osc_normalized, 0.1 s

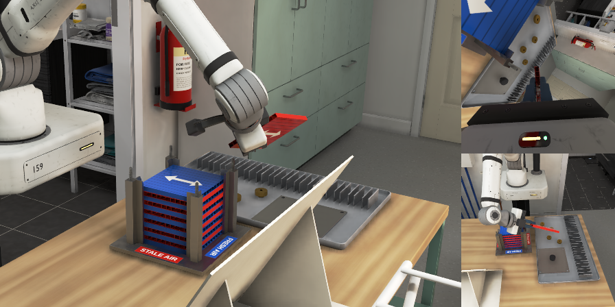R 585 87 194, -34 73 -60, -63 29 72, 8. Base. Camera 1181 -1059 643, -45 82 -35, 87 49 3

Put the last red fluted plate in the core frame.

[-0.085, -0.134, 0.065, -0.063, 0.148, -0.044, 0.90, 0.000, 0.000, 0.000]
